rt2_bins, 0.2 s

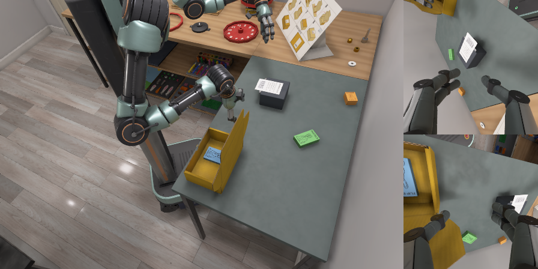R 311 -239 984, 30 19 -94, 47 82 31, 77, tips 0 -47 146, 12 46 147, -12 46 147. L 566 98 1028, -3 -74 -67, 3 67 -74, 38, tips 0 28 145, 12 -27 147, -12 -27 147. Base. Camera 108 -890 1764, 4 59 -81, 97 -22 -11

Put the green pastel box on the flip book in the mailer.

0 153 150 145 137 111 133 100 128 128 128 128 128 128 128 128 128 128 128 128 128 128 128 178 128 128 128 128 128 128 128 128 128 128 128 128
